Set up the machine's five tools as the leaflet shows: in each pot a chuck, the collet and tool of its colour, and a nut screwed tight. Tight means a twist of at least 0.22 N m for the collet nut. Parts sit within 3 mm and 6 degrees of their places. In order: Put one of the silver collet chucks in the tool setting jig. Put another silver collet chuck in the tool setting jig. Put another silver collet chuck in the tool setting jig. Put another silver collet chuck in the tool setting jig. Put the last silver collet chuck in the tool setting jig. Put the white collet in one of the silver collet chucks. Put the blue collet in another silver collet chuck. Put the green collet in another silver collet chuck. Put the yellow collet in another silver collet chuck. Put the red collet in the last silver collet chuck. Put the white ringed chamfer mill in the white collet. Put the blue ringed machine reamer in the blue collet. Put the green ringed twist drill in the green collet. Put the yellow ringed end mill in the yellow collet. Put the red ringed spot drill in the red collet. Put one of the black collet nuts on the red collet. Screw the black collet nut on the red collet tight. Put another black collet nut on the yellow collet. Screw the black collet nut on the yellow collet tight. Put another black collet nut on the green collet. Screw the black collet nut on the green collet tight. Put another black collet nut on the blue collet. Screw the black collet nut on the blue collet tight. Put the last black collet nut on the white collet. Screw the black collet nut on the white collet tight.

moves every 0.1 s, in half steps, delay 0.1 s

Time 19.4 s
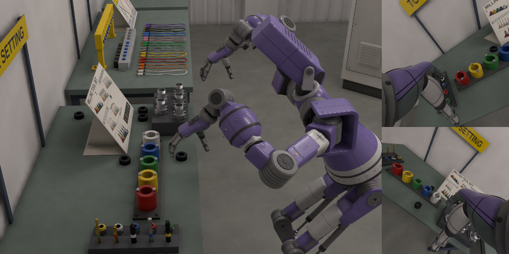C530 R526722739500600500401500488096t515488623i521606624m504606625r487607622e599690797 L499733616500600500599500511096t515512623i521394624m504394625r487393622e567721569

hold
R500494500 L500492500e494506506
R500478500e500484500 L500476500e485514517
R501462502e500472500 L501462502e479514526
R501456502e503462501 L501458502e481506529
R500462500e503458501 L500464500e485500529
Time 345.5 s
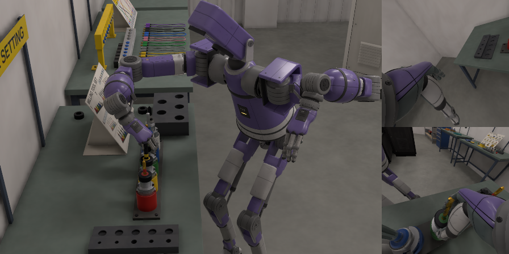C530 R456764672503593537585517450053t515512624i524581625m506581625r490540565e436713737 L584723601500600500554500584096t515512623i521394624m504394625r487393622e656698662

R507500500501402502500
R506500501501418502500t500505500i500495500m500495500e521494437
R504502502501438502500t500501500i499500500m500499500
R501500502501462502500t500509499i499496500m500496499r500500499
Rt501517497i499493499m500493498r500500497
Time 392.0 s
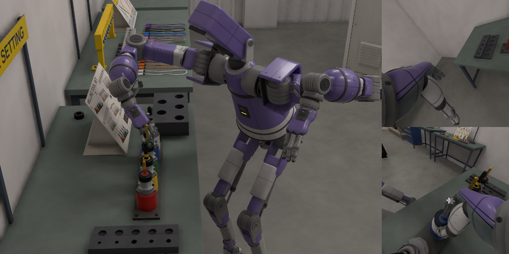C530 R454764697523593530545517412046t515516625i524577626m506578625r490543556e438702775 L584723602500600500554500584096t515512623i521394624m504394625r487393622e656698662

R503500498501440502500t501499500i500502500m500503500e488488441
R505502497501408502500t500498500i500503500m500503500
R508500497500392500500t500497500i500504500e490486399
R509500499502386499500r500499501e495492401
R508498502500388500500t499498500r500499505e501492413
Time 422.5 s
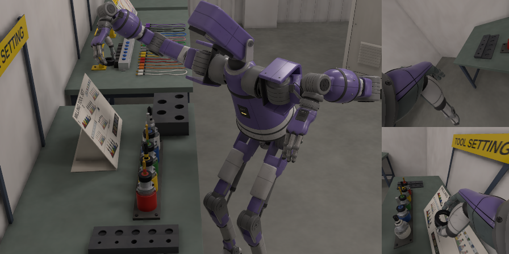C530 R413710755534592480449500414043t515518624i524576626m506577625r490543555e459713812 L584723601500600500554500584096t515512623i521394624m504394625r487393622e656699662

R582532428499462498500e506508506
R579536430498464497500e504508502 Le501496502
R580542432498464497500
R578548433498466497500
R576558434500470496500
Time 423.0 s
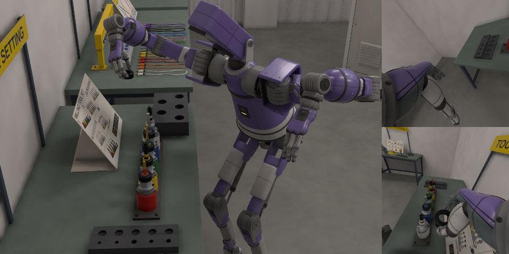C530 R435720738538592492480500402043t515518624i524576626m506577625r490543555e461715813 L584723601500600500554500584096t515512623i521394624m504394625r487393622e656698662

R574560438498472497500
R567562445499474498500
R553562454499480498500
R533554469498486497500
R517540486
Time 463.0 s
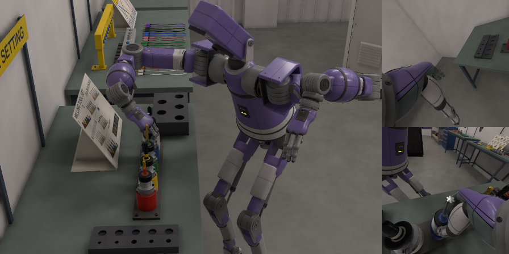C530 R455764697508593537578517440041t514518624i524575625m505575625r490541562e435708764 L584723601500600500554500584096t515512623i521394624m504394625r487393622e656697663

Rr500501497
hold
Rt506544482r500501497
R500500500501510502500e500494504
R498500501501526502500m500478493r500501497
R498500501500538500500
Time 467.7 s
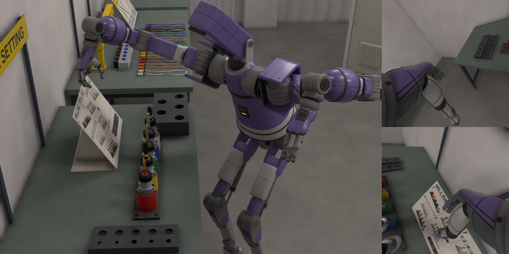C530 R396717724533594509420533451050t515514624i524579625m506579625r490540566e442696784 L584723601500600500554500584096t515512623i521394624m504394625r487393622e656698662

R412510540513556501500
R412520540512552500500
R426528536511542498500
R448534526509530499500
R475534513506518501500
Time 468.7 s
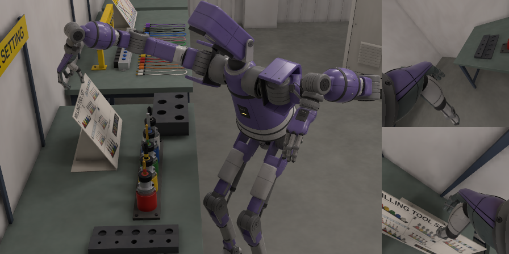C530 R375726735537593502407537495050t515514624i524579625m506579625r490540566e439696775 L584723601500600500554500584096t515512623i521394624m504394625r487393622e656698662

hold
R507512493t500503500i500498500m500498500
R514524489t500504500i500499500m500499500r500500499
R518532491500498500500t500510499i500496500m500496499r500500498
R518534495t500501500i500499500m500499500r500499500
R518536498t500506499i500496500m500496499r500500499
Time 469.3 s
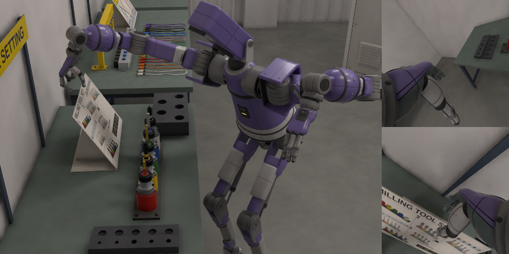C530 R378731733537593502407537494041t515520624i524577625m506576625r490540565e440699779 L584723601500600500554500584096t515512623i521394624m504394625r487393622e656698662

R514536500t500496501i500500501m500500501r500500501
R513534501
R510528501i500501500
R507516500
hold
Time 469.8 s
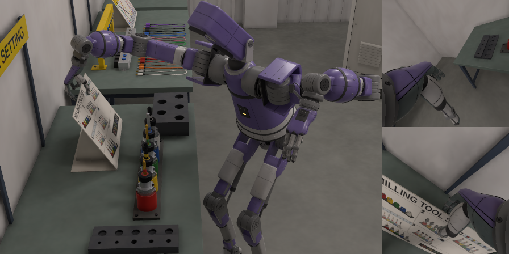C530 R381739733537593502407537494043t515518625i524576626m506576625r490540566e441702783 L584723601500600500554500584096t515512623i521394624m504394625r487393622e656698662

hold
Rt500504500i500498500m500497500
Rt500506500i500495500m500495500
Rt500506500m500495500
Rt500505500i500495500m500495500
Rt500505500i500496500m500495500
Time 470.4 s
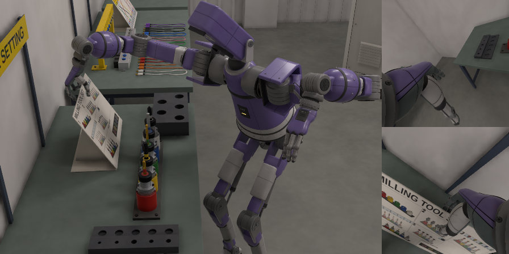C530 R382740733537593502407537494033t515523625i524571625m506571625r490540566e441703783 L584723601500600500554500584096t515512623i521394624m504394625r487393622e656698662

Rt500505500i500496500m500495500
Rt500505500i500496500m500495500
Rt500505500i500496500m500495500
Rt500505500i500496500m500494500
Rt499505500i500495500m500494500
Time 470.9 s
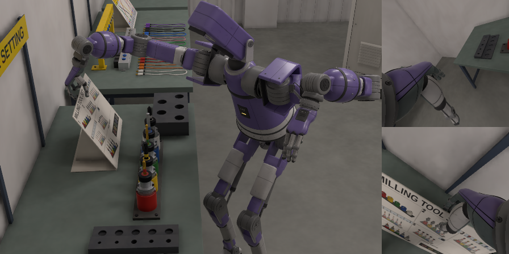C530 R382740733537593502407537494019t516530625i524565625m506563626r490540566e441703783 L584723601500600500554500584096t515512623i521394624m504394625r487393622e656698662

Rt499505500i500495500m500494500
Rt500505500i500495500m500494500
Rt500505500i500495500m500499500
Rt500506500i500495500m500500499
Rt500505500i500495500
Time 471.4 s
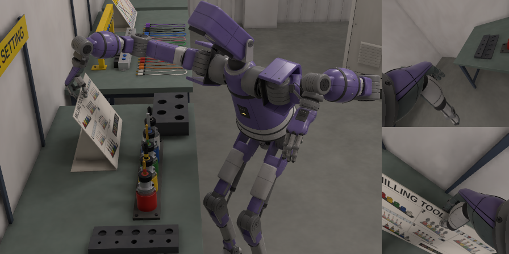C530 R382740733537593502407537494005t515537625i524558625m506558626r490540566e441703783 L584723601500600500554500584096t515512623i521394624m504394625r487393622e656698662

Rt500503499i500499499m500498499
Rt501504498i499498499m500496499r500500499
Rt501510496i499495498m500493498r500500497
Rt502516493i498492497m499491496
Rr500500497
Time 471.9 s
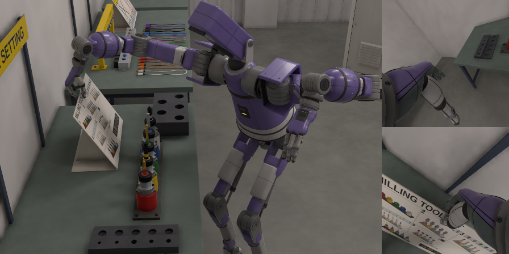C530 R382740733537593502407537494000t515542624i524556625m507556625r490540564e441703783 L584723601500600500554500584096t515512623i521394624m504394625r487393622e656698662

Ri498492497r500500497
hold
R498494501m500492496r500500497
R500488504r500501497
R504490517
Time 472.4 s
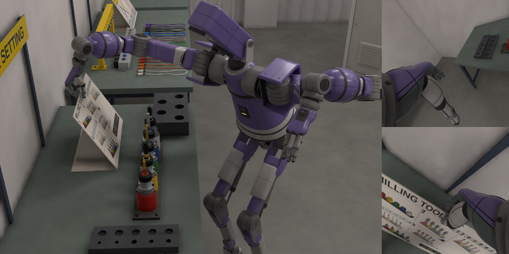C530 R382740733537593502407537494000t515542623i523555625m506555625r490540560e441702783 L584723601500600500554500584096t515512623i521394624m504394625r487393622e656698662

R508496531r500501497
R511500543
R511500547t501514495r500501498
R511498550
R510496548
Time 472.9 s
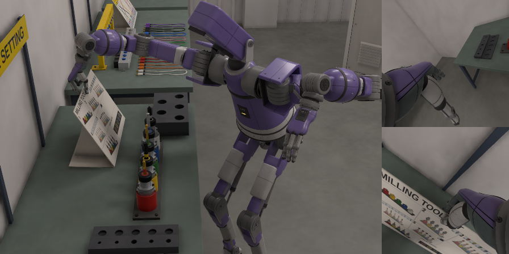C530 R384739743537593502407537494000t515542624i523555625m507555625r490542556e444705792 L584723601500600500554500584096t515512623i521394624m504394625r487393622e656698662

R511498547
R511500547
R511500547
R511498550502502499500
R511498547
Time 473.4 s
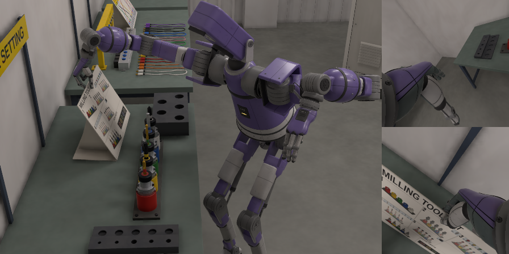C530 R387739756537593502407537495000t515542624i523555625m507555625r490542556e449709800 L584723601500600500554500584096t515512623i521394624m504394625r487393622e656698662

R511500543
R508500535
R506500527
R504504514
R502510506
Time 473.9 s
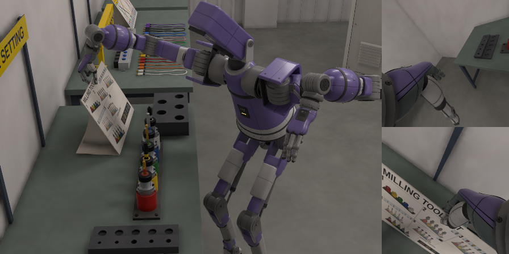C530 R389739765537593502407537496000t515542624i523555625m507555625r490542556e453711804 L584723601500600500554500584096t515512623i521394624m504394625r487393622e656698662

R500508500
Rt500510496i500495498m499494497r500501500
R499500498498500501500t500504499i500498499m500498499r500501500
Rt500499500i500501500m500501500r500499500
R502500499t500499500i499501500m500501500r500499500
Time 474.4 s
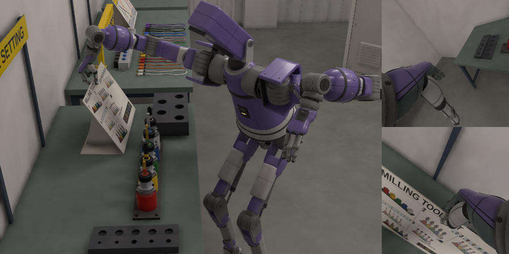C530 R389740765537593501407537495000t515541624i524556625m507555625r490543556e453711805 L584723601500600500554500584096t515512623i521394624m504394625r487393622e656698662

Rt500498500i499502500m500502500
Rt500498500i500502500m500502500
Rt500493500i500506500m500506500r500500502
Rt500487500i500511500m500511500r500499505
Rt500484500i500514500m500514500r500498506
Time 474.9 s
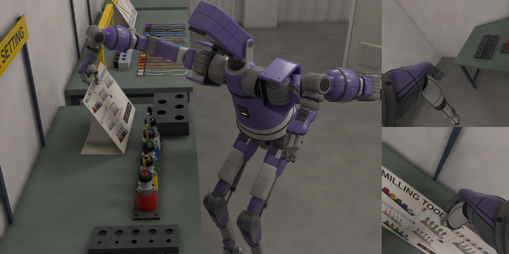C530 R389740765537593501407537495009t515536624i523561625m507561625r490542557e453711805 L584723601500600500554500584096t515512623i521394624m504394625r487393622e656698662

Ri501509500m500510500r500498506
Rt500493500r500499505
hold
Rr500500502
hold
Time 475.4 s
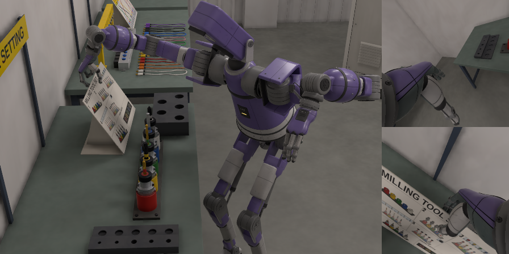C530 R389740765537593501407537495035t515522624i524572625m507573625r490540565e453711805 L584723601500600500554500584096t515512623i521394624m504394625r487393622e656698662

hold
R493482500
R484460501
R480442499499500503500
R480432499501500509500
R493426500500500526500
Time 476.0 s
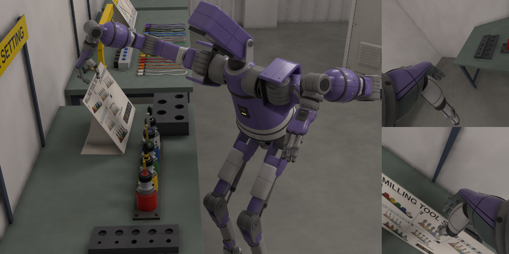C530 R386731765535593501407535495035t515522624i524572625m507573625r490540566e449708800 L584723601500600500554500584096t515512623i521394624m504394625r487393622e656698662

R506426501499500539500
R518436503497500540500
R523448502498500534500
R522464500500500526500
R519480500501500516500
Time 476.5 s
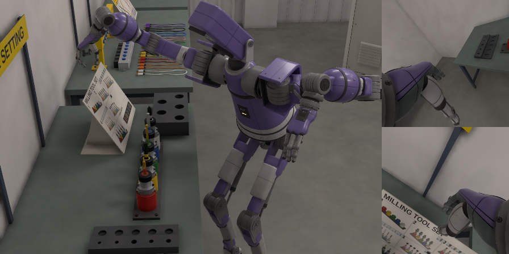C530 R388714765504600500400504495035t515522624i524572625m507573625r490540566e455711807 L584723601500600500554500584096t515512623i521394624m504394625r487393622e656698662

R512494500499500506500
hold
hold
hold
R500500500
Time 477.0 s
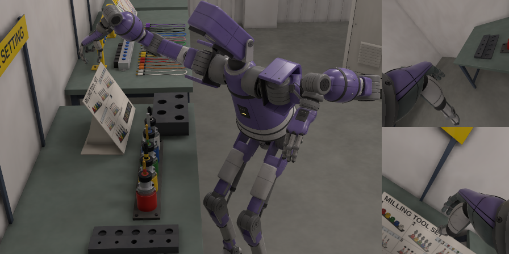C530 R389713765500600499400500495035t515522624i524572625m507573625r490540566e456711808 L584723601500600500554500584096t515512623i521394624m504394625r487393622e656698662

hold
hold
hold
hold
hold
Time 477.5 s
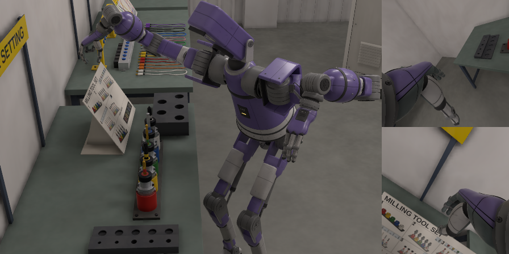C530 R389713765500600499400500495035t515522624i524572625m507573625r490540566e456711808 L584723601500600500554500584096t515512623i521394624m504394625r487393622e656698662

hold
hold
hold
hold
hold
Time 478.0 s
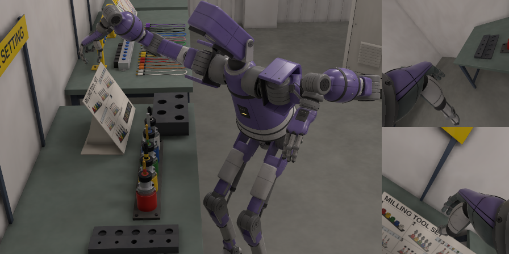C530 R389713765500600499400500495035t515522624i524572625m507573625r490540566e456711808 L584723601500600500554500584096t515512623i521394624m504394625r487393622e656698662

done
